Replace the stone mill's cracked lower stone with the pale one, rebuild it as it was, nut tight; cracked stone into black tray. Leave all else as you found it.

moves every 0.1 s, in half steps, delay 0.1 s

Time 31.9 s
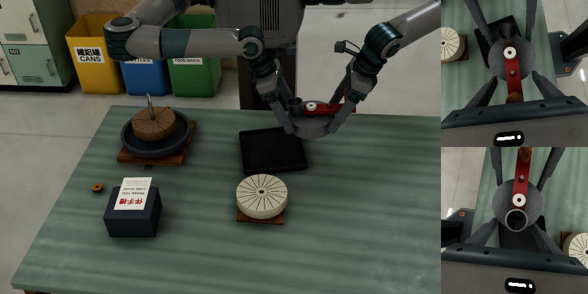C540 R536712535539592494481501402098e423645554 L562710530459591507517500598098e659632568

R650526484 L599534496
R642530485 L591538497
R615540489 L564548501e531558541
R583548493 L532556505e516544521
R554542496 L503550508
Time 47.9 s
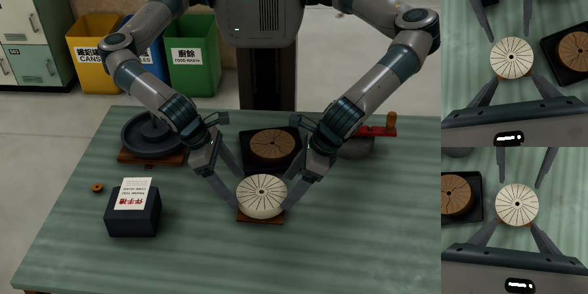C540 R492721478544589492482500402094e417658556 L522721473456589508518500598094e608646530

R526512498 L471514508
R532504497 L467504509
R526500498 L471500508
hold
hold
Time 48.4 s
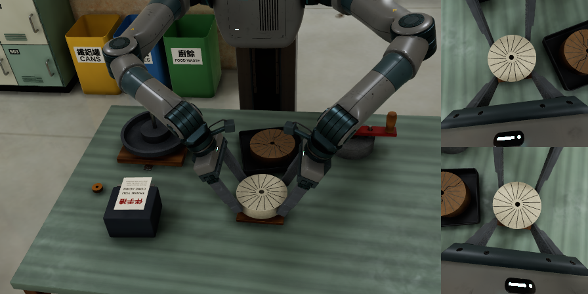C540 R494725477543590492482500402095e420661555 L520725473457590508517500598095e606648530

hold
R526494500 L473494510
R528490500498500494500 L471490512
R530490500
R530484502 L471484512
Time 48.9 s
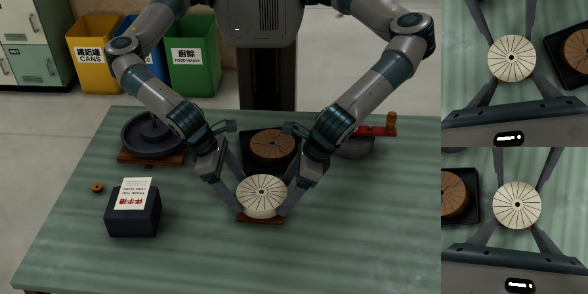C540 R494725477542590493482500402096e421660555 L520725473458590508517500598095e605647529

R528466504 L469466514
R523444508 L465444517
R506424523 L449424532
R489416541 L432416551e484458501
R467420562 L410420571
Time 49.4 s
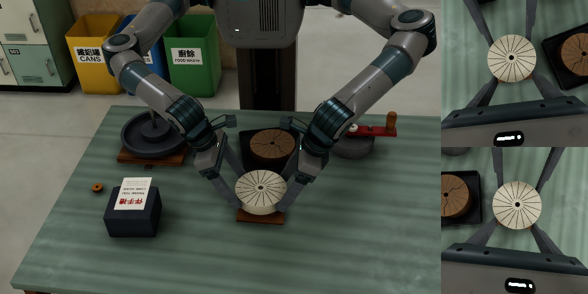C540 R494720478541591493482501402096e419657555 L519720474459591508517500599096e605644530

R450424574497500490497 L395424584
R441430584 L386430593501502510497
R439432585 L384432595
R439434587 L386432597
R439434587e414478567 L386432597e448454500
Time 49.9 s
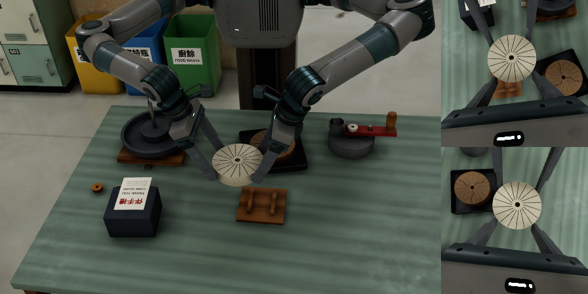C540 R479707492541591492481500402096e399650566 L504707488459591507517500599097e602633531

R439432587 L386432597e444454502
R437434589 L386432597
R437432587 L388432597
R437434587 L388432597
R439434587 L388434595
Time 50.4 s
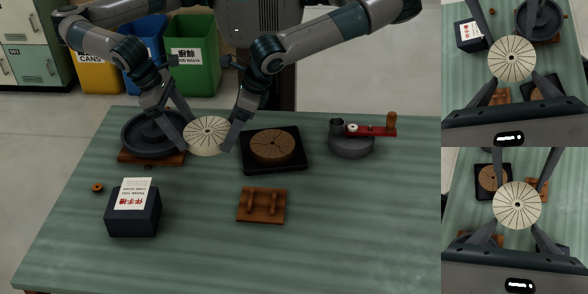C540 R461695510542591491481499402096e380644582 L486695505459591508517499599097e592621532

R437436587 L388434595
R439436587 L390434596
R437436587e449488584 L390432596e420456516
R439436587 L392432596e418454520
R437434587 L392434596
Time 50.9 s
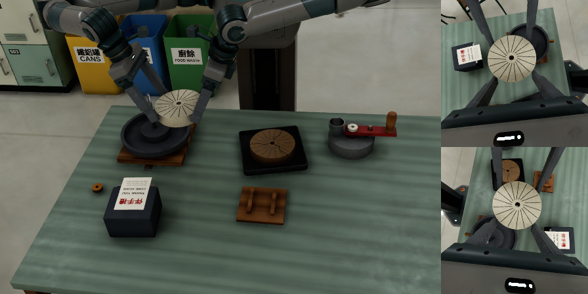C540 R442684527542590491481499402096e367642601 L467684523459591508517499599097e578611535

R437438587 L392436596
R437446585 L392444594
R446476576 L401474584
R459508563 L416506572
R483532541 L438532549
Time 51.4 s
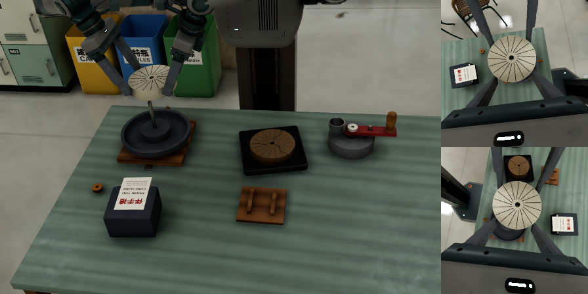C540 R424675544542590491481499402096e358641621 L450674540459591508517499599097e562601541

R502540522 L457538531
R517528509 L472526518
hold
hold
hold
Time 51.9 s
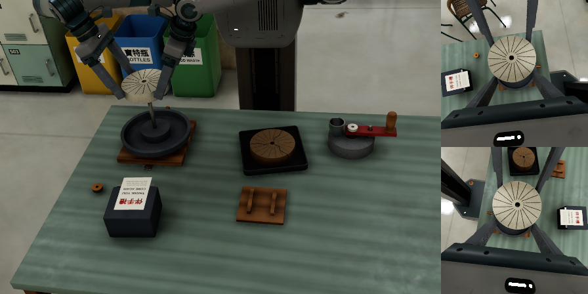C540 R419682550542590491481500402096e355645629 L444681545459591508517499599097e556603541

hold
hold
R526494498 L481494507
R526496496 L484498505
R526508496 L484510505
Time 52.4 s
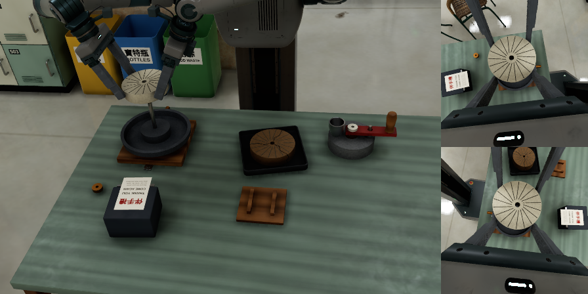C540 R419682550542590491481500402096e355645629 L444681545459591508517499598097e556603541

R526522498 L481524507
R526534500 L481534509e487520493
R524538500 L479538508
R524536500e500512498 L481534509
R524532500 L481530509
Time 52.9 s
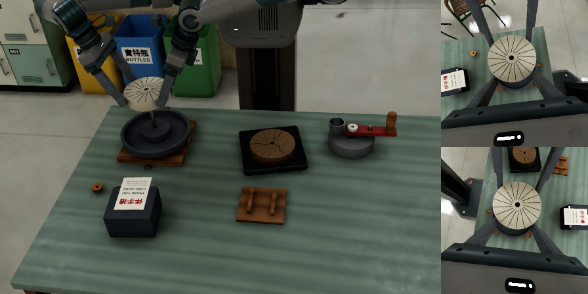C540 R419689549542590491481500402096e355647629 L444689545459591508517499598097e555605540

R526520500 L481516509
hold
hold
hold
L479490508
hold
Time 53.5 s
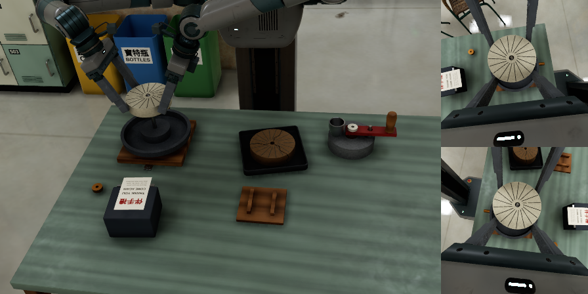C540 R419693549542590492481500402096e354648630 L444693545459591508517499599097e554607539

R524500500 L479498508
R524514500 L479510508
R526532502 L481528511
R524550500 L479546510
R524562500 L479560508
R524570500 L479566508
